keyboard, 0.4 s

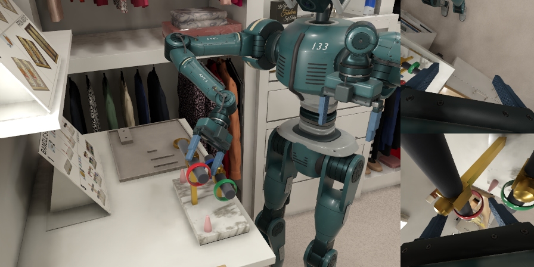R -16 520 827, -38 58 -72, 67 71 21, 84. L 330 372 735, 0 100 0, 64 0 -76, 110. Base. Camera 710, -2 46 89, 100 4 0

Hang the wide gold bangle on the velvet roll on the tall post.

R> d12 r38 w49 i3 e1 l3
